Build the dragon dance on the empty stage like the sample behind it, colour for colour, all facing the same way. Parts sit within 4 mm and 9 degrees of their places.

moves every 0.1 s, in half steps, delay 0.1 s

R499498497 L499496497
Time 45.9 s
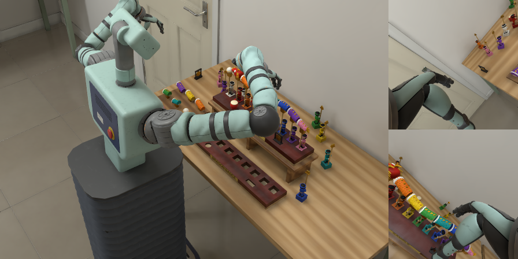C542 R564763598500600500584500554081t513490603i520589604m505590605e550724511 L449785736500600500416500446080t513510603i520411604m505411605e380781688

hold
Li501500500
Lm501500500
Li502500500m502500500
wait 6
Ri501500500
Rm501500500
Ri502500500m502500500
hold
hold
hold
hold
hold
L503496495
L518494491
L543492483501502498500
L570488473500504496500
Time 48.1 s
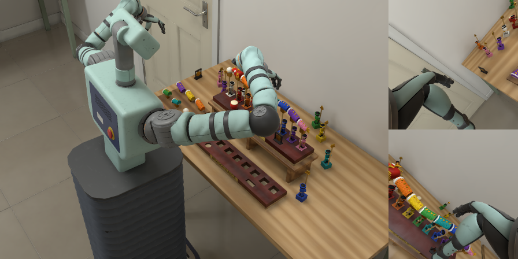C542 R564763598500600500584500554081t513490603i520589604m505590605e550724511 L454784734500600500416500447080t513510603i520411604m505411605e382780690

L593484461500506496500e549488527
L610478447501506494500
L618474435502506492500
L619472423503506493500e567460531
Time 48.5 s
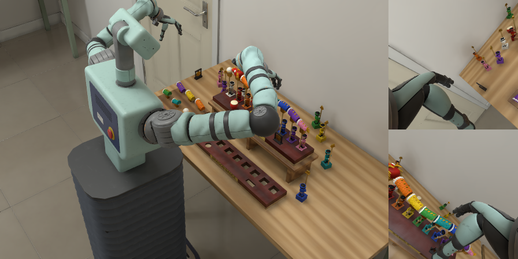C542 R564763598500600500584500554081t513490603i520589604m505590605e550724511 L477781724504600500413503450080t513510603i520411604m505411605e394775696

L615472414505506494500e568448529
L603472411506504492500e568444525
L589476413504502491500e561440520
L572482421504500491500e551434515
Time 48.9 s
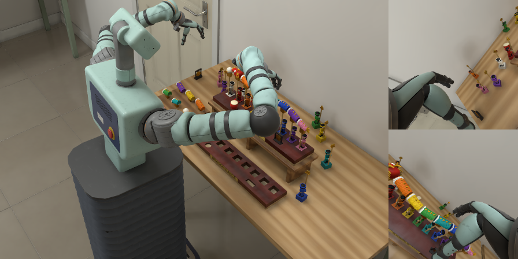C542 R564763598500600500584500554081t513490603i520589604m505590605e550724511 L501776706507600504413508452080t513510603i520411604m505411605e408762702

L554484430505498494500e544432509
L538488442503496493500e533438504
L524492454502496492500e520440500
L514494465503494495500e513446500
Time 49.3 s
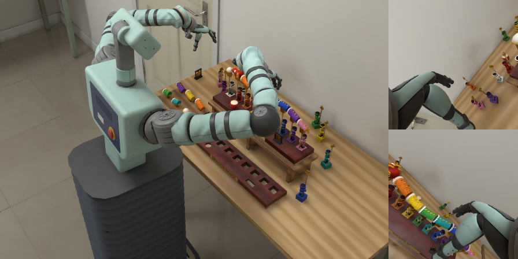C542 R565763598500600500584500554081t513490603i520589604m505590605e550724510 L510774694511599508414514450080t513510603i520411604m505411605e415751703

L507496475503494495500e512454497
L504496482500496496500e508468497
L501496489499498497500e505480498
Le503488499
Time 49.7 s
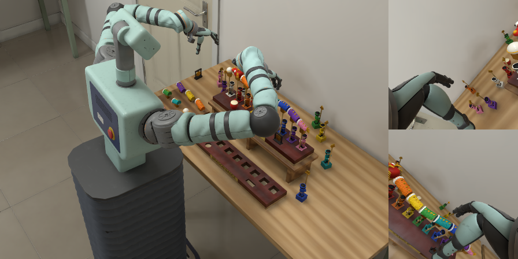C542 R564763598500600500584500554081t513490603i520589604m505590605e550724510 L512774689514599509417517447080t513510603i520411604m505411605e417739703

hold
hold
L499498497
L499498497
hold
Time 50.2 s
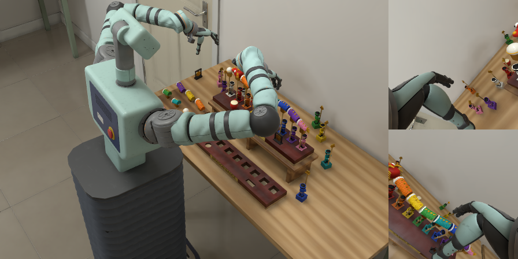C542 R564763598500600500584500554081t513490603i520589604m505590605e550724510 L512774689514599509417517447080t513510603i520411604m505411605e417739703

R496498500503500503500
R487500505507502508500
R477502511513504515500e501504498 L498496499500498500500
R469502519520506524500e500502496
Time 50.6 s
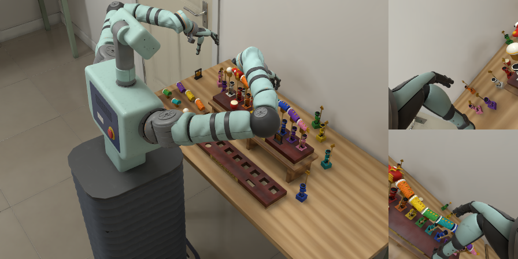C542 R562764600493600505585503553081t513490603i520589604m505590605e550725510 L512774689514599509417517447080t513510603i520411604m505411605e417739703

R460502524525510536500e501506494
R450498528532514546500e502512492
R443490533536518556500e502514492
R437480537540522567500e501512489
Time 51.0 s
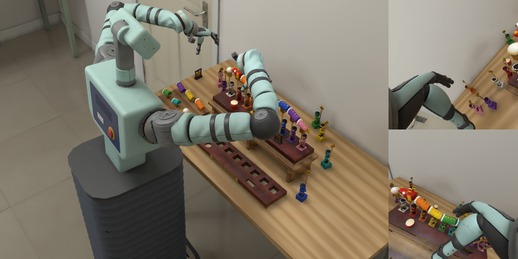C542 R550764607462588529586521546081t513490603i520589604m505590605e551726509 L512774690514599509417517446080t513510603i520411604m505411605e417739703

R434468538541528578500e501514489
R436450539541534592500e501518487
R446434537543540603500e501524487
R463418533541546616500e500520487
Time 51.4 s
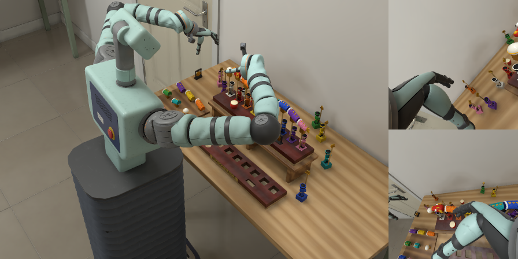C542 R536752617432534565568563538081t513490603i520589604m505590605e551730506 L512774690514599509417517446080t513510603i520411604m505411605e417739703

R487406527537548629500e499518484
R514402517535550639500e498518486
R545406508532550649500e499524484
R574418497532550656500
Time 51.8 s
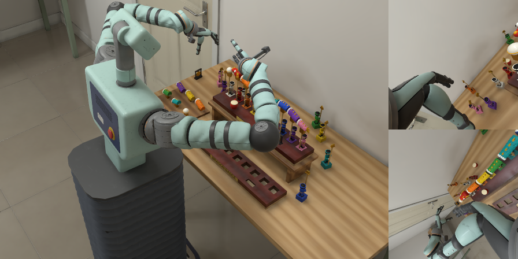C542 R540729623471455585497589546081t513490603i520589604m505590605e550733502 L512774690514599509417517446080t513510603i520411604m505411605e417739703

R597436485532550656500
R608448477537546654500
R611458470539544648500
R607472464541542640500
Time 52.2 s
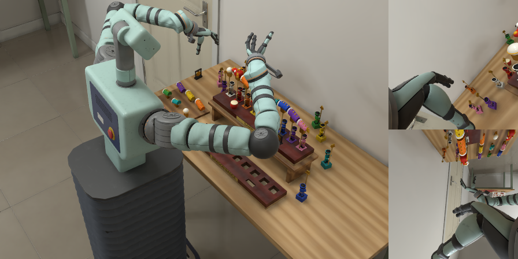C542 R566717618561455565441529575081t513490603i520589604m505590605e549736499 L512774689514599509417517446080t513510603i520411604m505411605e417739703

R595492460543542632500
R579512457541542625500
R563530454538542619500
R543544454533542610500
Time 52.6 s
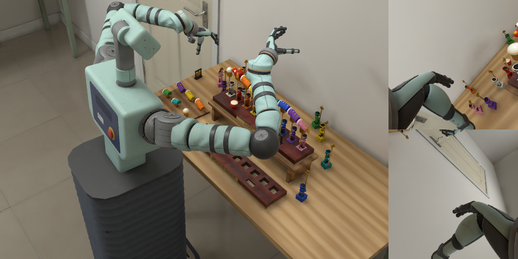C542 R586722608592520535476457587081t513490603i520589604m505590605e550737500 L512774690514599509417517446080t513510603i520411604m505411605e417739703

R523550455528542601500
R507550457523540594500
R492548461519538584500e503498508
R481544465513536572500e504502511
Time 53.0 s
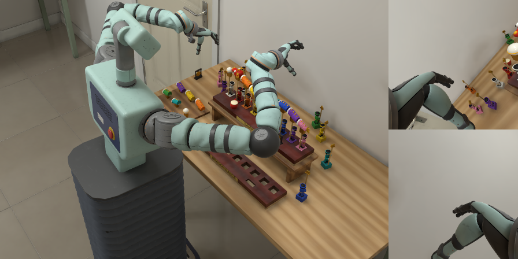C542 R588735598564574519539447575081t513490603i520589604m505590605e550736501 L512774689514599509417517446080t513510603i520411604m505411605e417739703

R476538467508532563500e504502511
R472530470505528555500e503502508
R472524474501522545500e502502505
R473518477499518535500e501500503
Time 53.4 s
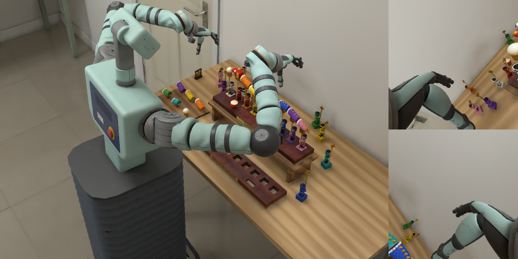C542 R581744592531594513573468561081t513490603i520589604m505590605e551736502 L512774689514599509417517446080t513510603i520411604m505411605e417739703

R476512480500516529500e502500505
R483506485499512522500e501496507
R487502490498508514500e502498505
R492500494
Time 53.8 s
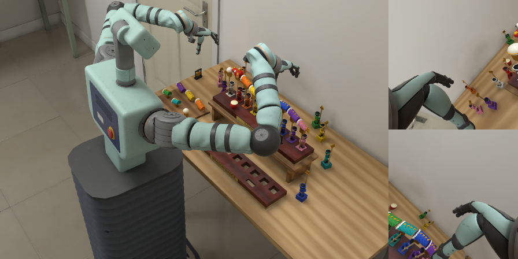C542 R577746588515598510583482553081t513490603i520589604m505590605e551736502 L512774689514599509417517446080t513510603i520411604m505411605e417739703

hold
hold
hold
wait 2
R495496497
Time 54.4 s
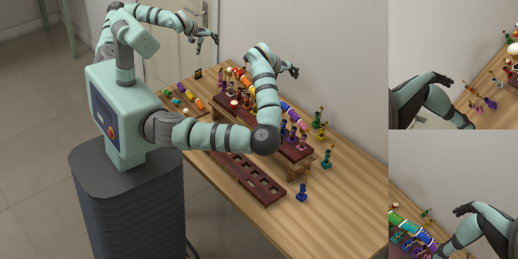C542 R577746588515598509583482553081t513490603i520589604m505590605e551736502 L512774689514599509417517446080t513510603i520411604m505411605e417739703

R495494497
hold
hold
Li500501500
L504498511496500500500t500494501i500509501m500506500
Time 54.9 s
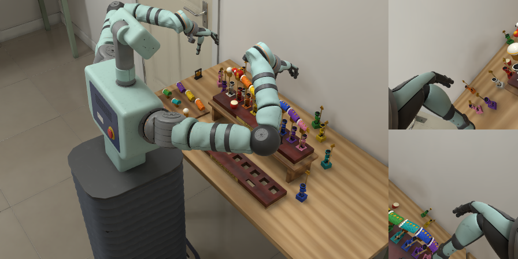C542 R577746588515598509583482553081t513490603i520589604m505590605e551735502 L512774689514599509417517446080t513510603i520411604m505411605e417739703

L512504526488500503500t500489501i500514501m500512500
L523530546481502507500t500488501i500514501m500512500
L532558565477504507500t500488500i500512500m500512500
L536578574474504508500t500489500i500510500m500512500
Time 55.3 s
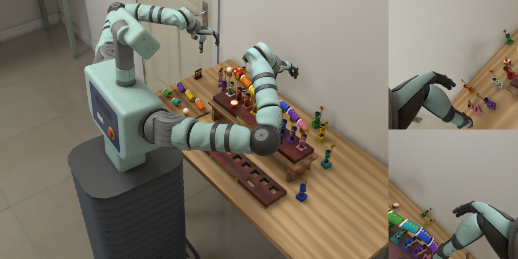C542 R577746588515598509583482553081t513490603i520589604m505590605e551735502 L516779697510599498416508446062t513499605i520426606m505422605e419743703

L538590575474504508500t500489500i500503500m500511500
L535592571477504507500t500495500i500504500m500505500
L532590565477506507500t500496500m500503500
L527580552482506505500
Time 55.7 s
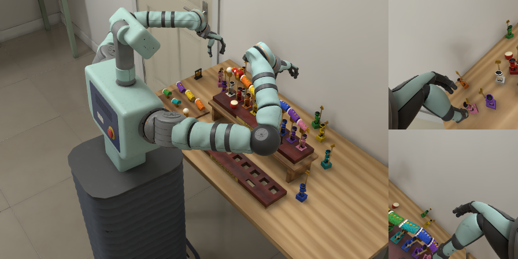C542 R577746588515598509583482553081t513490603i520589604m505590605e551735502 L524799713503598478414491449043t513489605i520433606m505433605e430755702

L518568537487504505500t500499500
L510550522492502503500t500498500i500502500m500502500
L505530509496500500500t500499500i500500499m500501500
L501512503
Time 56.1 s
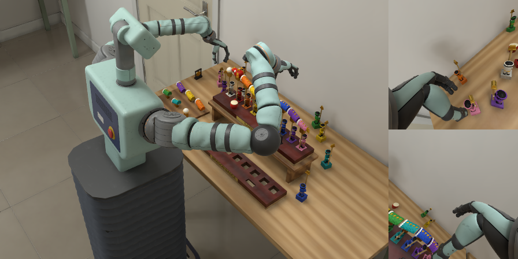C542 R577746588515598509583482553081t513490603i520589604m505590605e551735502 L528813720499595468413484453039t513487605i520435606m505435605e438763699

L498502499500500500500i500499500
hold
hold
hold
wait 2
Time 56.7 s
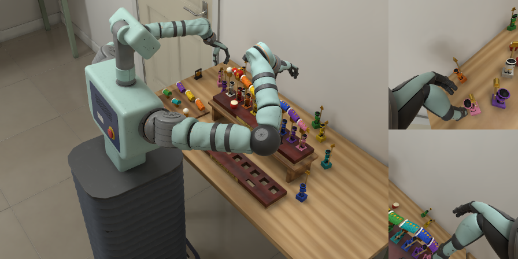C542 R577746588515598509583482553081t513490603i520589604m505590605e551735502 L528814720499595468413483453039t513487605i520435605m505435605e438763699

hold
hold
L497492497
L495492496
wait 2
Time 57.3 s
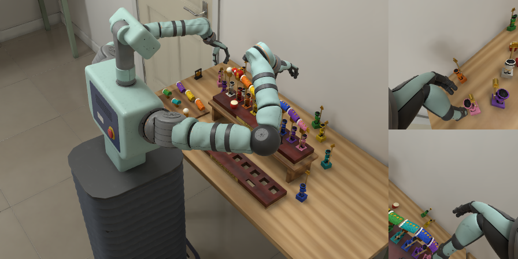C542 R577746588515598509583482553081t513490603i520589604m505590605e551735502 L528814720499595468413483453039t513487605i520435605m505435605e438763699

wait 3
L498522490500496500500t500494500i500506500m500506500
L499548484502494501500t500489500i500511500m500511500
L498548486502496501500t500488500i500512500m500512500
L497536488500498500500t500497499i500502499m500502499
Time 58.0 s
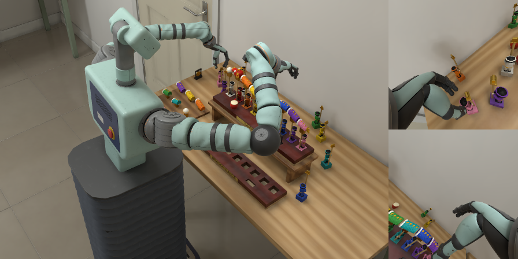C542 R577746588515598509583482553081t513490603i520589604m505590605e551735502 L528821718500595468415483451025t513480605i520442606m505442606e438766698

L498520490t500493498i500503499m500503498
Lt500501500i500501500m500501500
Lt500497500i500504500m500504500
Lt500494499i499505500m500504500
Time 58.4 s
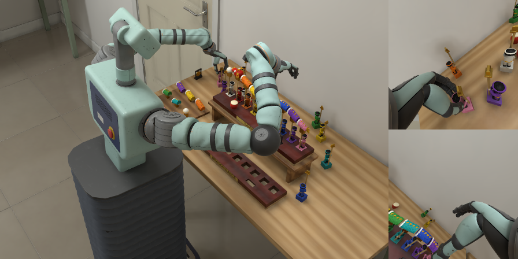C542 R577746588515598509583482553081t513490603i520589604m505590605e551735502 L528825717500595468415483450019t513477604i520445605m505446605e438768698

Lt501492498i499504499m500503499
Lt501492498i499504499m500504499
Lt501492498
L498494499
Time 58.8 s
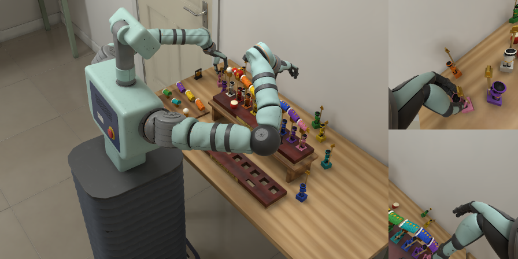C542 R577746588515598509583482553081t513490603i520589604m505590605e551735502 L528825717500595468415483450016t513475604i520446605m505447605e438768698

L498480499i500505499
L497460497t500492498
L499428493500502500500t500491498m500504498
L498400490500504500500
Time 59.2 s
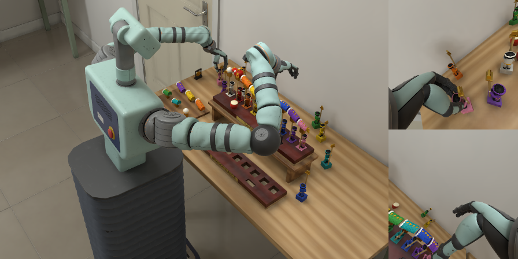C542 R577746588515598509583482553081t513490603i520589604m505590605e551735502 L528819717500595468415483450016t513476604i520447605m505447605e436764699

L499378488500506500500t501490497m500505498
L499366484500506500500
L499362478500506500500
L499362473500508500500i499505498e512432499
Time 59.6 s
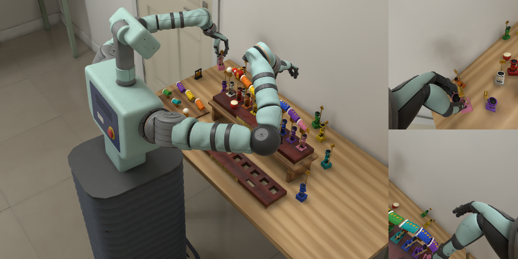C542 R577746588515598509583482553081t513490603i520589604m505590605e551735502 L528792714499595468413484454015t513475604i520447605m506447605e435751701

L498364466500510500500
L499368455497510501500
L502376439497512501500
L502390424500516500500
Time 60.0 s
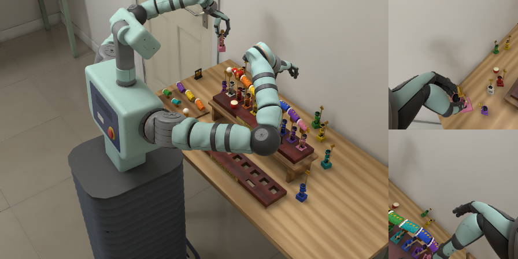C542 R577746588515598509583482553081t513490603i520589604m505590605e551735502 L528763705497595468410483460015t513475604i520447605m506448605e438737699

L502414400500520500500
L502438382500520500500
L501454373500520500500
L504464367498522499500
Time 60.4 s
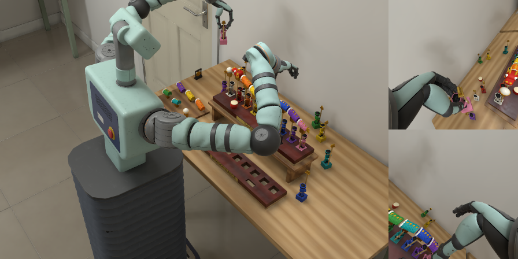C542 R577746588515598509583482553081t513490603i520589604m505590605e551735502 L529746682492595470405484473015t513475604i520447605m506448605e442728696

L505468366497524501500
L503468365497524501500
L503470365498524499500
L504478367498522499500
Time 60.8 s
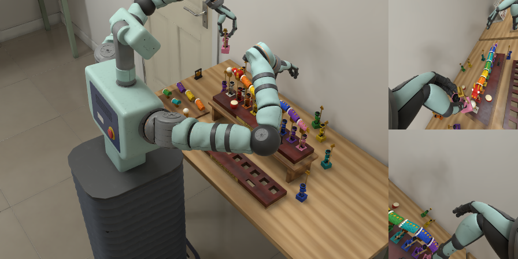C542 R577746588515598509583482553081t513490603i520589604m505590605e551735502 L530740656487595471402483489015t513475604i520447605m506448605e449724692

L502506376498522499500t502490498
L501538388498520499500
L500576410498518499500
L501606432498514499500
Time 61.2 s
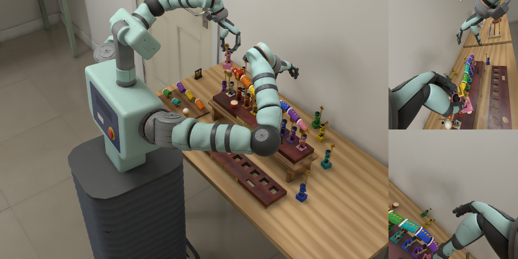C542 R577746588515598509583482553081t513490603i520589604m505590605e551735502 L531744626482595474402483507015t514475604i520447605m506448605e462724684

L500620452498512499500
L499624464498510499500
L497610474498506499500
L496592480500504500500
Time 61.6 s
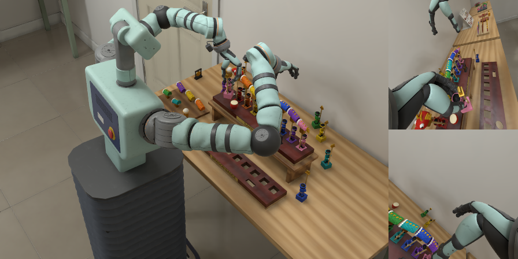C542 R577746588515598509583482553081t513490603i520589604m505590605e551735502 L532771616480595475403483515015t514475605i520447605m506448605e467740684

L496564489500504500500
L498536495
L496514498
hold
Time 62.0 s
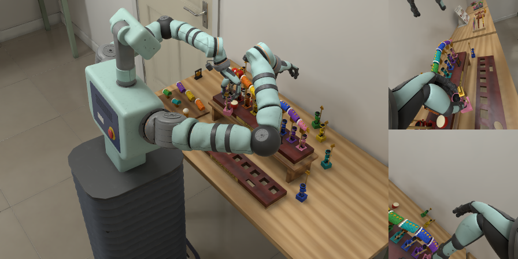C542 R577746588515598509583482553081t513490603i520589604m505590605e551735502 L532783613479595475403483517015t514475605i520447605m506448605e468746684

L497498501
hold
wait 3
L497496503
hold
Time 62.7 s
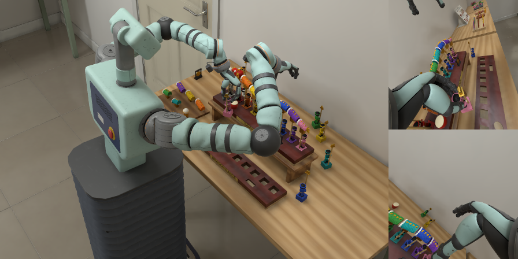C542 R577746588515598509583482553081t513490603i520589604m505590605e551735502 L532784613479595475403483517015t514475605i520447605m506448605e468747684

hold
hold
B500499496
B501497485
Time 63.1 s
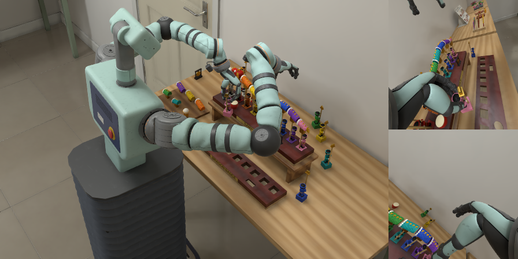C542 R577746588515598509583482553081t513490603i520589604m505590605e550735502 L532784614479595475403483517015t514475605i520447605m506448605e469747684

B501494470
B502492456
B502489445
B503487437
